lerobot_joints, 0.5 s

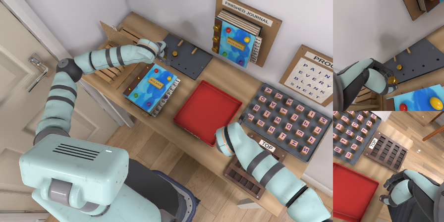R joints 104 79 -89 133 -102 82 -17, 392 -157 168, 28 65 -71, -28 -65 -70, 19, tips 12 24 104, 20 55 105, 5 56 105. L joints 70 54 -56 95 75 -98 101, 604 221 99, -1 0 -100, -95 -31 1, 16, tips 13 -25 104, 20 -54 105, 6 -54 105. Torso joints 242. Base. Camera 163 -223 1029, 24 29 -92, 54 -83 -12
{"right_j1.pos": 104.4, "right_j2.pos": 79.2, "right_j3.pos": -88.8, "right_j4.pos": 132.9, "right_j5.pos": -101.7, "right_j6.pos": 81.9, "right_j7.pos": -16.9, "right_grip.pos": 24, "right_thumb_x.pos": 12.5, "right_thumb_y.pos": 23.6, "right_thumb_z.pos": 104.2, "right_index_x.pos": 20.0, "right_index_y.pos": 55.5, "right_index_z.pos": 105.2, "right_middle_x.pos": 5.4, "right_middle_y.pos": 55.6, "right_middle_z.pos": 105.2, "left_j1.pos": 70.0, "left_j2.pos": 54.1, "left_j3.pos": -56.3, "left_j4.pos": 94.5, "left_j5.pos": 75.3, "left_j6.pos": -97.7, "left_j7.pos": 101.4, "left_grip.pos": 20, "left_thumb_x.pos": 12.9, "left_thumb_y.pos": -24.6, "left_thumb_z.pos": 104.1, "left_index_x.pos": 20.3, "left_index_y.pos": -53.7, "left_index_z.pos": 105.3, "left_middle_x.pos": 5.9, "left_middle_y.pos": -53.6, "left_middle_z.pos": 105.1, "t1.pos": 241.7, "forward.pos": 0.0, "left.pos": 0.0, "turn_left.pos": 0.0}

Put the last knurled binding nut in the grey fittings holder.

{"right_j1.pos": 104.4, "right_j2.pos": 79.2, "right_j3.pos": -88.8, "right_j4.pos": 132.9, "right_j5.pos": -101.7, "right_j6.pos": 81.9, "right_j7.pos": -16.9, "right_grip.pos": 25, "right_thumb_x.pos": 12.3, "right_thumb_y.pos": 23.4, "right_thumb_z.pos": 104.3, "right_index_x.pos": 20.2, "right_index_y.pos": 56.0, "right_index_z.pos": 105.5, "right_middle_x.pos": 5.4, "right_middle_y.pos": 55.8, "right_middle_z.pos": 105.3, "left_j1.pos": 69.7, "left_j2.pos": 47.5, "left_j3.pos": -55.2, "left_j4.pos": 83.8, "left_j5.pos": 71.8, "left_j6.pos": -79.0, "left_j7.pos": 69.7, "left_grip.pos": 2, "left_thumb_x.pos": 13.9, "left_thumb_y.pos": -37.0, "left_thumb_z.pos": 100.1, "left_index_x.pos": 19.0, "left_index_y.pos": -46.5, "left_index_z.pos": 103.3, "left_middle_x.pos": 5.4, "left_middle_y.pos": -47.0, "left_middle_z.pos": 102.3, "t1.pos": 241.8, "forward.pos": 0.0, "left.pos": 0.0, "turn_left.pos": 0.0}
